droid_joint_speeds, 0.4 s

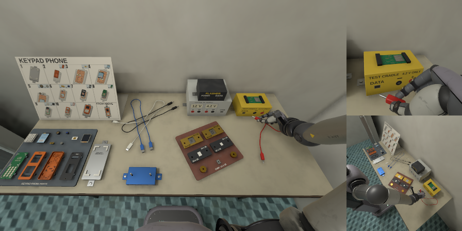R joints 151 35 -32 112 120 -28 -107, 485 -383 96, 42 46 -78, 74 -68 0, 0, tips 12 30 104, 13 47 105, 6 38 53, -9 36 46. Torso joints 743. Base. Camera 125 -2 588, 61 0 -79, 0 -100 0

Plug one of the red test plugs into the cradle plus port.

[-0.42, -0.35, 0.04, -0.01, 1.08, -0.15, -0.06, 1.00, 0.003, 0.001, -0.001, 0.000, 0.000, 0.000, 0.000, 0.000, 0.000, 0.000, 0.000, 0.000, 0.000, 0.000, 0.000, 0.000]
